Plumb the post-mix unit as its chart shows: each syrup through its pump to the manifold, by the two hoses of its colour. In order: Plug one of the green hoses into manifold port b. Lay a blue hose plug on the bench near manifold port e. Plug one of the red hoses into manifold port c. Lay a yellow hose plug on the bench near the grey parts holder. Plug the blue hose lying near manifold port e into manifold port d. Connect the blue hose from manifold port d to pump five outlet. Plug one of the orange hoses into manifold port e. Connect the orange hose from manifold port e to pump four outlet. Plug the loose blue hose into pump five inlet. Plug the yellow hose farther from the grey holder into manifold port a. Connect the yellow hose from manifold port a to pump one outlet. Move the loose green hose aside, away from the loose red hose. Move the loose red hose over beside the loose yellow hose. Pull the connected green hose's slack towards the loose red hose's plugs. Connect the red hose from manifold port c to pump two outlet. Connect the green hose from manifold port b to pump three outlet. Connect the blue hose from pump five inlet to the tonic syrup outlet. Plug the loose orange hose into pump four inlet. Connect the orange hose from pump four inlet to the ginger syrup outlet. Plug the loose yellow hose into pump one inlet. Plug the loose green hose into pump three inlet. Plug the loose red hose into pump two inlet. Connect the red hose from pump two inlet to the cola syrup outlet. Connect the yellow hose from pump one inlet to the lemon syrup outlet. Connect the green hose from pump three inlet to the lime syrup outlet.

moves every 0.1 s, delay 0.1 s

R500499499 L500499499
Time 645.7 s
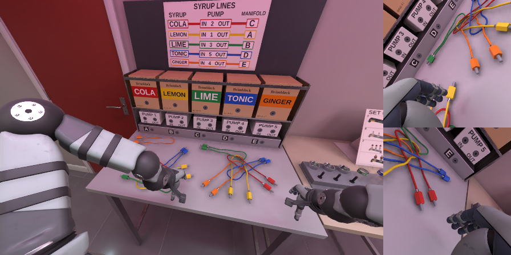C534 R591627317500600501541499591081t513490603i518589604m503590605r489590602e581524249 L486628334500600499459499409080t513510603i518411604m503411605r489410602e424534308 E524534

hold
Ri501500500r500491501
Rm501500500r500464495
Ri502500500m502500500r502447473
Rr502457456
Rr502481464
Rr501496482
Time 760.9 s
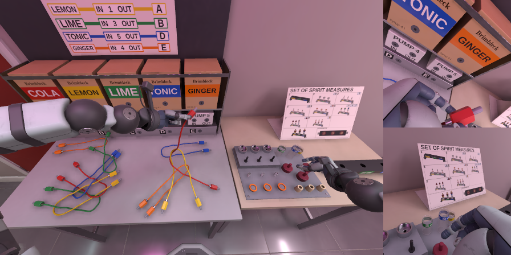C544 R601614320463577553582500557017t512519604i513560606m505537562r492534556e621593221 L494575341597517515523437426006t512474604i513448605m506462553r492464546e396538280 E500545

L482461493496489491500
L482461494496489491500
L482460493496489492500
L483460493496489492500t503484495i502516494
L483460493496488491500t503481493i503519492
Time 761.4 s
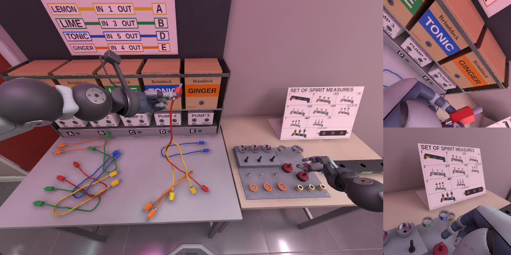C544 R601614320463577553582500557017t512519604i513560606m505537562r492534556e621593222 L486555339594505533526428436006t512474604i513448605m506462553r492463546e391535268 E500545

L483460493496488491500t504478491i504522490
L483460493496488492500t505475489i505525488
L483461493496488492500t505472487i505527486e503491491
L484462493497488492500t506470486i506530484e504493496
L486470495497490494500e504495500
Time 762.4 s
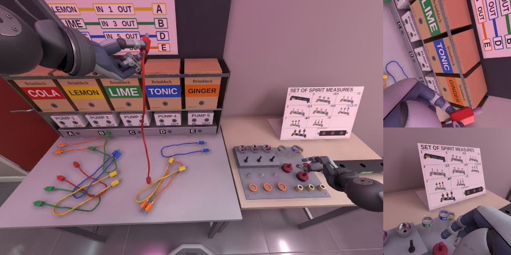C544 R601614320463577553582500557017t512519604i513560606m505537562r492534556e621593222 L472524336578490562527416453005t513473604i513449605m506462553r492463546e392528260 E500545

Lt503487496i502514495
hold
Lt506487496i496514494
Li500514495
hold
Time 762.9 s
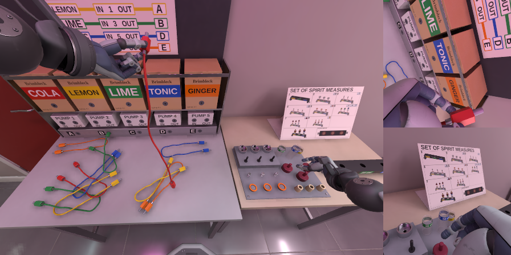C544 R601614320463577553582500557017t512519604i513560606m505537562r492534556e621593222 L472524336578490562527416453006t513474604i514449605m506462552r492463546e392528260 E500545

hold
hold
hold
hold
hold
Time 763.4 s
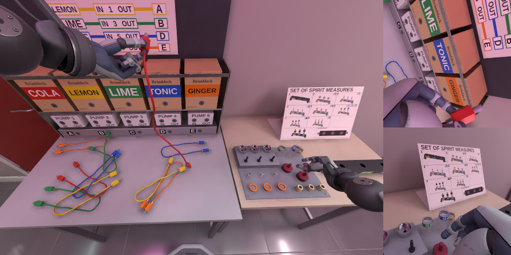C544 R601614320463577553582500557017t512519604i513560606m505537562r492534556e621593222 L472524336578490562527416453006t514474604i514449605m506462552r492463546e392528260 E500545

hold
hold
hold
hold
hold
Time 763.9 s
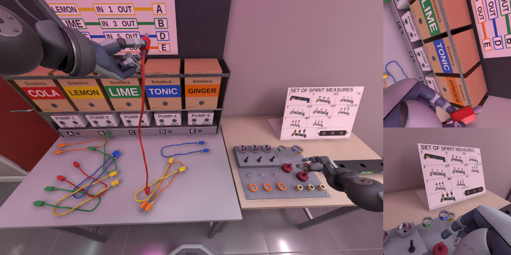C544 R601614320463577553582500557017t512519604i513560606m505537562r492534556e621593222 L472524336578490562527416453006t514474604i514449605m506462552r492463546e392528260 E500545

hold
hold
hold
hold
hold
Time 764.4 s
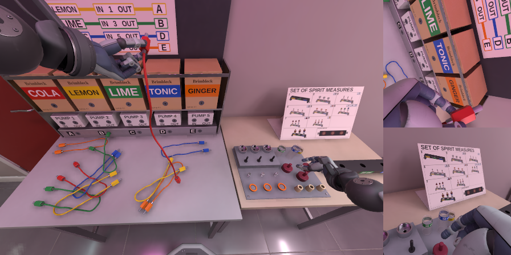C544 R601614320463577553582500557017t512519604i513560606m505537562r492534556e621593222 L472524336578490562527416453006t514474604i514449605m506462552r492463546e392528260 E500545

hold
Lt501486495m500500501
hold
hold
L487502506501496502500
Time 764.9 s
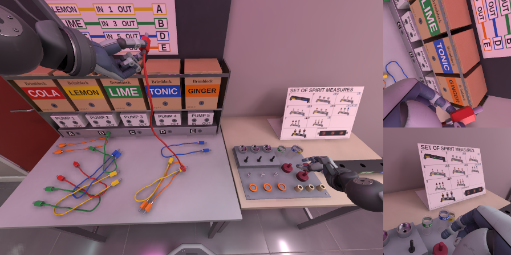C544 R601614320463577553582500557017t512519604i513560606m505537562r492534556e621593222 L472524336578490562527416453006t513474604i514449605m506462553r492463546e392528260 E500545

L474506514503492505500
L463509521503489508500
L456510525503486509500
L454510526503485510500
L456512525502486511500t503484495i502516494
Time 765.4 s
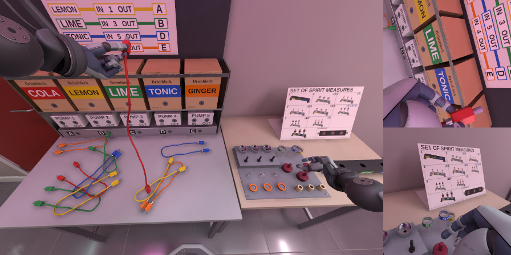C544 R601614320463577553582500557017t512519604i513560606m505537562r492534556e621593222 L457528345568495573543422455006t513474604i514449605m506462553r492463546e391529260 E500545

L458517524500486512500t503481493i502519492
L461523523498487512500t503482494i502517493
L470534519496490512500t503481493i503518492
L478543513495493512500t503482494i503517493m500500499e499509513
L487549508495496511500t502486495i502513495
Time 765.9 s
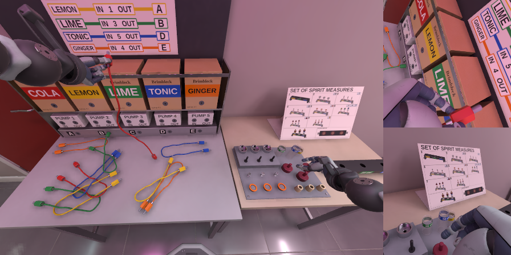C544 R601614320464577553582500557017t512519604i513560606m505537562r492534556e621593222 L435543360548511587570435470006t513474604i513449605m506462553r492463546e391530263 E500545

L492551505494499509500t502484495i502515495
L495552503493499509500
L496552503492499509500t502485495i502513495m500500501
L496553503492499509500
L496553504492499508500
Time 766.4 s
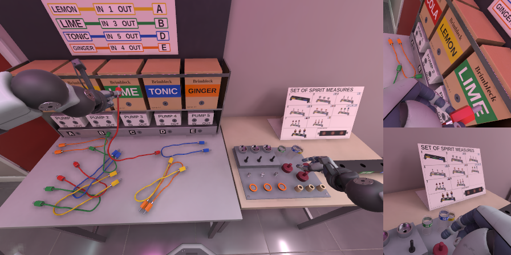C544 R601614320464577553582500557017t512519604i513560606m505537562r492534556e621593222 L431568363542529586581445479006t514474604i513449605m506462552r492463546e392535270 E500545

L496552504491499507500
L494551504491498507500e509512523
L494550505492498506500
L493550506492499505500
L492548507492499504500
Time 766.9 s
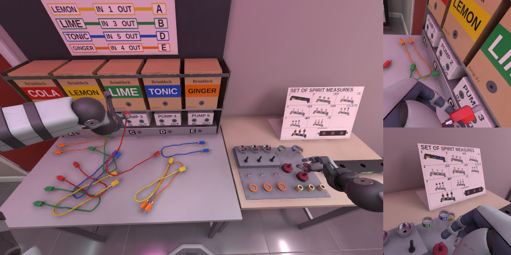C544 R601614320464577553582500557017t512519604i513560606m505537562r492534556e621593222 L428601366534549580589455490006t514474604i513448605m506462553r492463546e396541281 E500545

L492547507492499504500
L492547507493499503500
L492547508493500503500t501486496i502514495
L491547508493500502500
L491546508493499502500t501483494i503517493
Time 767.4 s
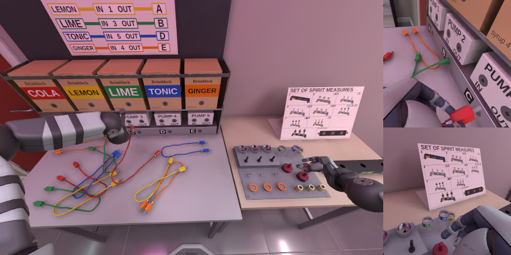C544 R601614319464577553582500557017t512519604i513560606m505537562r492534556e621593221 L424627370530562573592460497006t513474604i513449605m506462553r492463546e401550291 E500545

L493542510494499502500t502479492i504520491
L495536513495499501500t503476490i504523489
L496528516497500501500t504473488i505525488
L498521517t504471486i505528485
L499513514t504470485i505529484
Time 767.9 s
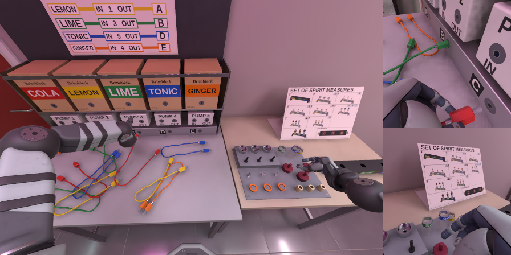C544 R601614319464577553582500557017t512519604i513560606m505537562r492534556e621593221 L421648378527569567593463501005t513474604i514449605m506462553r492463546e409562300 E500545

L500508510t504476490i504523489m500500499
L499503504t503485495i502516494
L499501500t503487496i502514496
hold
hold
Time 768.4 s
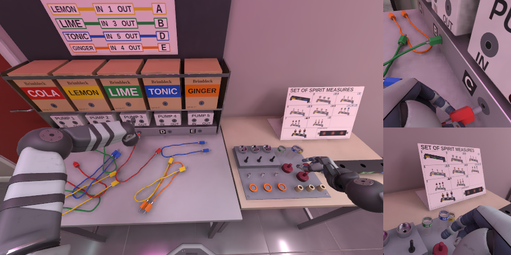C544 R601614319463577553582500557017t512519604i513560606m505537562r492534556e621593221 L421651381527569567593463501006t513474604i513448605m506462552r492463546e412566303 E500545

L499500500500499500500
L499500501499499500500
L499500502498499500500
L499500502498499500500
L499500503
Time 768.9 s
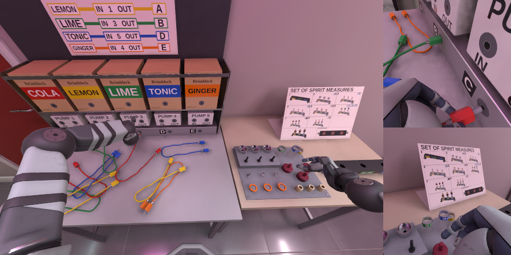C544 R601614319463577553582500557017t512519604i513560606m505537562r492534556e621593221 L421651382526570566593463503006t513475604i513449605m506462552r492463546e414567303 E500545

L499500503
L499499503502499500500
L499499503503498500500
L499500502505498500500
L500500501506498500500t502484495i503516494m500500501
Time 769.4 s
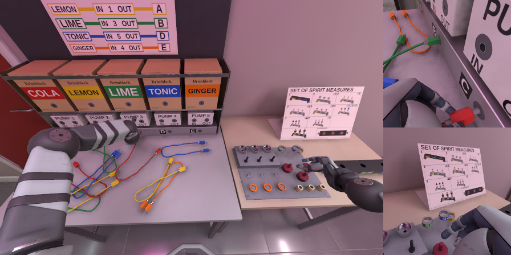C544 R601614319463577553582500557017t512519604i513560606m505537562r492534556e621593221 L421652385524569568593463504006t513474604i513449605m506462552r492463546e415568304 E500545

L500499501505498499500t502481493i503519492
Lt503478491i504522490
Lt504475490i505524488
L500499501t505472488i506527486
Lt506465481i507533479
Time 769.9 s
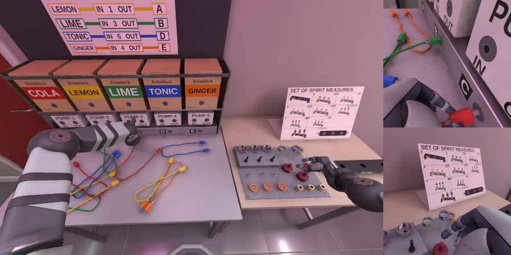C544 R601614319464577553582500557017t512519604i513560606m505537562r492534556e621593222 L421652385523565572592462504005t512474604i513449605m506462553r492463546e415569304 E500545

L501499502503499500500t508457472i510539470
L501499502506498500500t508457470i510540468
L502499503508497500500t509456470i511542467
L502499503509497500500t509458472i511544466
L503498504511496500500t509460472
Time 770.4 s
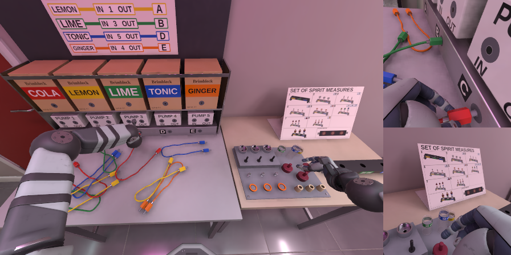C544 R601614320464577553582500557017t512519604i513560606m505537562r492534556e621593222 L421652385521560577592462504003t510470602i513446605m506462553r492463546e415570304 E500545

L503498505512496500500t510461472e503510503
L504497508509497500500e505509503
L504497509e506506504
L504496509
L504495511
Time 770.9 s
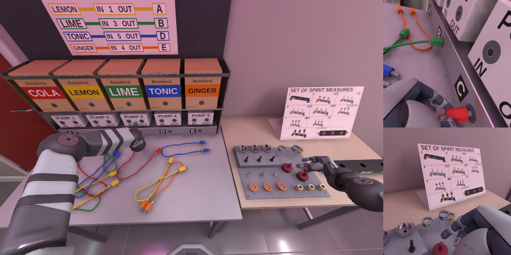C544 R601614320464577553582500557017t512519604i513560606m505537562r492534556e621593222 L422651387516550585592462505000t509465601i512442605m506462553r492463547e416573306 E500545

L504496512
L504496513t511466474
L504495513
L504495514
L504494515t512468476
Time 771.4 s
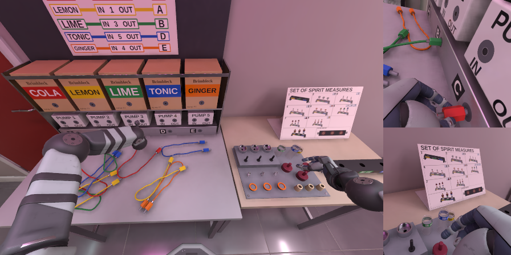C544 R601614320464577553582500557017t512519604i513560606m505537562r492534556e622593223 L423651389516550585592462505000t507462600i512439605m506462553r492463547e418574307 E500545

L504494514
L504495511502501500500
hold
L503494511
hold
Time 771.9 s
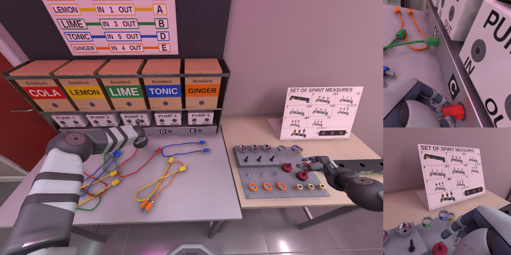C544 R601614320464577553582500557017t512519604i513560606m505537562r492534556e622593223 L424650391516551585593463506000t508461599i511437606m506462553r492463546e420574308 E500545

hold
L499498506t510473481i511551471r500501501
L496500502t507489495i507536487m499501504r500502504
L493502500t505511503i502513498m499501507r500502506
L493503498t504518504i501501500m500499507
Lt504516503m500500505r500501506
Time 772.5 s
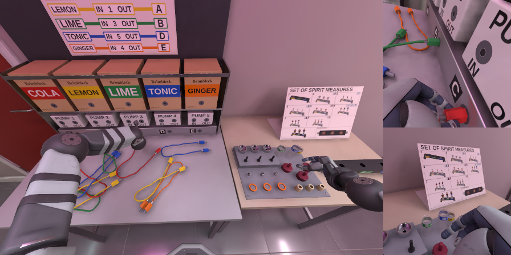C544 R601614320463577553582500557017t512519604i513560606m505537562r492534556e621593222 L422651389516550585592462505004t510470603i512443605m505464558r492466550e417574306 E500545

L499500497t502512502m500501503r500500507
L499495491499501500500t501504500m500501502
L499491484496502500500t500499500r499499505
L501486476495503500500
L505483470494505500500r500500499
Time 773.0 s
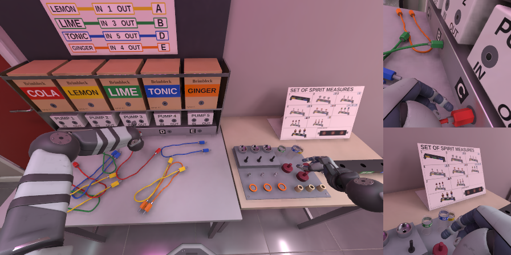C544 R601614319463577553582500557017t512519604i513560606m505537562r492534556e621593221 L422649384518552583592462504017t513482605i513440605m505464562r491466558e414571304 E500545

L517486467495510501500r500500497
L529492466496515502500
L533495468497518502500
L531496470498519502500
L529496471500520503500
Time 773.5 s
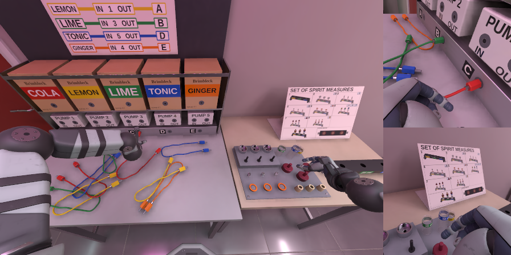C544 R601614319463577553582500557017t512519604i513560606m505537562r492534556e621593221 L435644367535559572592465484016t513481605i513440605m505464562r491466556e407561299 E500545

L527496472501520502500
L526495473500520502500
L525495474500520502500e486497489
L525496474501520502500
L526495474502520502500
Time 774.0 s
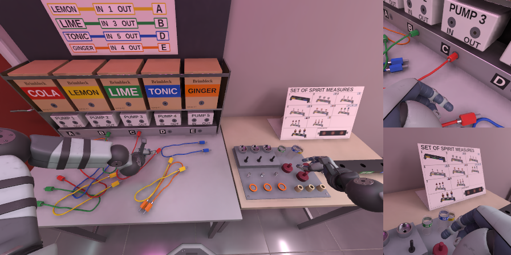C544 R601614319463577553582500557017t512519604i513560606m505537562r492534556e621593222 L450642352557561555581469451016t513481605i513440605m505464562r491466556e401557294 E500545

L526495474501520502500
L526496474501520501500
L525499474501520501500
L524502475502520502500
L523510477502520502500
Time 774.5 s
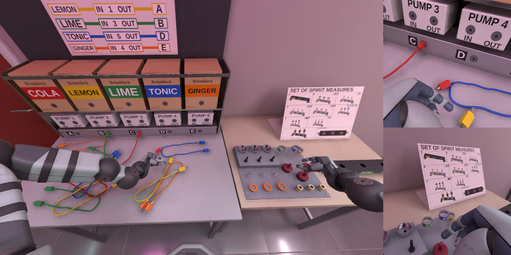C544 R601614320463577553582500557017t512519604i513560606m505537562r492534556e621593222 L465640337571562533559473424016t513481605i513440605m505464562r491466556e395558289 E500545

L520518480502520501500
L514519485502516500500
L509515491501511500500
L504509495
hold
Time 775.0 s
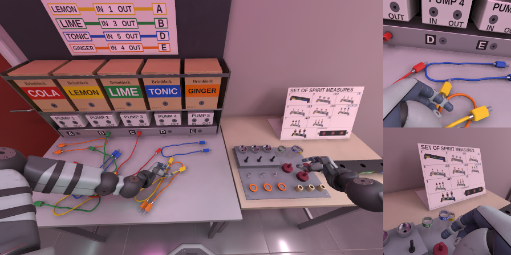C544 R601614320464577553582500557017t512519604i513560606m505537562r492534556e621593222 L474648329577563515537476410016t513481605i513440605m505464562r491466556e393567289 E500545

hold
hold
L506499504500500502500e509497508
L514500510499499504500e522494518
L521501514498499505500
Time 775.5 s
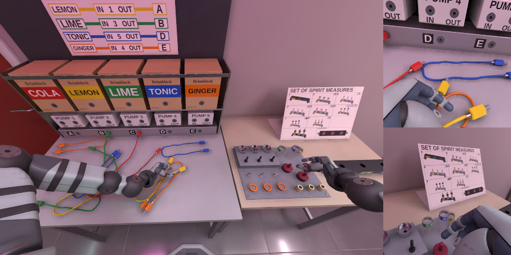C544 R601614320464577553582500557017t512519604i513560606m505537562r492534556e622593222 L476649330576564514536476410016t513481605i513440605m505464562r491466556e395568291 E500545

L523502515498499506500
L516507511498499505500
L507512505
L501514500
L498513499
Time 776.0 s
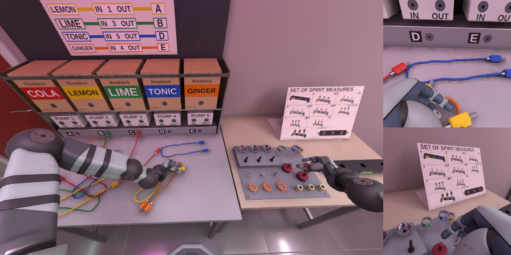C544 R601614319463577553582500557017t512519604i513560606m505537562r492534556e621593221 L483653335570570512540476411016t513481605i513440605m505464562r491466556e408565301 E500545

L498510499
L500507499
hold
hold
hold
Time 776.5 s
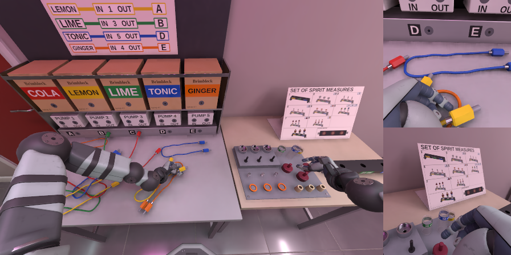C544 R601614319463577553582500557017t512519604i513560606m505537562r492534556e621593221 L484657335570570512539476411016t513481605i513440605m505464562r491466556e410569302 E500545

hold
Lt500495500i500504500
Lt500494500i500506500
Lt500494500
Lt499495500i500506500
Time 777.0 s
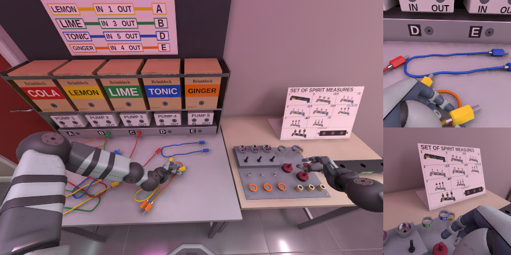C544 R601614319463577553582500557017t512519604i513560606m505537562r492534556e621593221 L484657335571570513539476411010t513477605i513444606m505464562r491466556e410569302 E500545

Lt500493498i501507498
Lt501481493i503519493m500500498r500500498
Lt504469486i506530485m500500497
Lt504467483i506532483r500500497
L499497499t504468484m500500497
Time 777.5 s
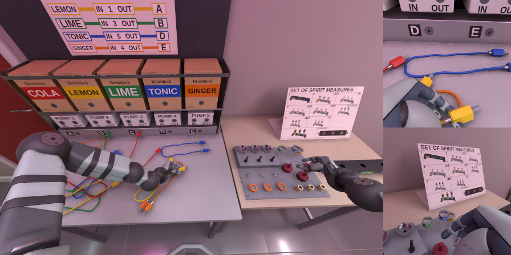C544 R601614319463577553582500557017t512519604i513560606m505537562r492534556e621593221 L484657335571570513539476411004t512473604i513448605m506464560r491466554e410569302 E500545

L499491499r500500498
L499482499m500500497r500500498
L500474499499501499500i505530484r500500498
L500466499498501497500t507471486i504527486m500500497r500500498
L499460499498501496500t508473488i504525488r500500498
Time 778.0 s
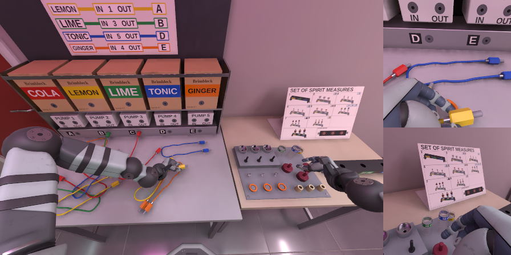C544 R601614319463577553582500557017t512519604i513560606m505537562r492534556e621593221 L484649335571569511539475411004t508473604i514449605m506464556r491466551e409563301 E500545

L499456499497501494500t508475490i503523490m500500498r500499498
L500454498495502493500t508477491i503522491m500499498r500499498
L501452497494502491500t508478491i503521491r500499498
L501450496493502490500t507480493i503519492
L502449495492502489500t506482494i503517493r500499499e484483476
